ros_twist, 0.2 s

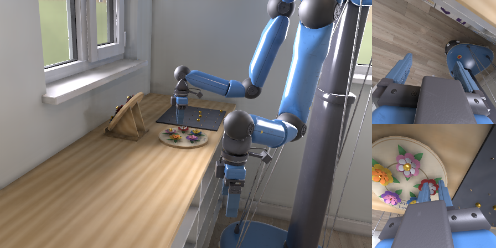R 478 -231 62, 0 0 -100, 20 -98 0, 22. L 330 487 92, 0 0 -100, 0 -100 0, 94. Base. Camera 478 1282 603, -2 -94 -35, -100 0 6

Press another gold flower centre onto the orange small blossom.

right_twist: {linear: {x: -0.163, y: -0.260, z: 0.001}, angular: {x: 0.00, y: 0.01, z: -0.19}}
right_gripper: {position: 0.022}
left_twist: {linear: {x: 0.000, y: 0.000, z: 0.000}, angular: {x: 0.00, y: 0.00, z: 0.00}}
left_gripper: {position: 0.094}
cmd_vel: {linear: {x: 0.000, y: 0.000}, angular: {z: 0.00}}
